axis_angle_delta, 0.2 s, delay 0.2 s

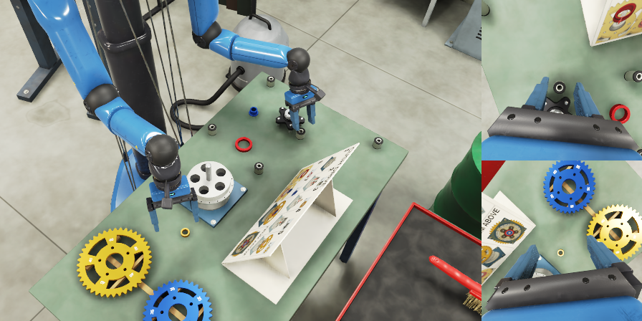R 623 -136 1064, 33 -8 -94, -20 -98 2, 94. L 432 397 962, 37 -1 -93, -1 -100 0, 50. Base. Camera 1223 -283 2179, -50 28 -82, 47 88 1

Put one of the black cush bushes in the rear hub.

right position: -0.4 -3.2 -2.9; rotation: -0.36 -0.62 -0.69 7.7
left position: -0.1 0.1 -1.3; rotation: 0.46 0.55 0.70 1.0
base: 0.0 0.0 0.0
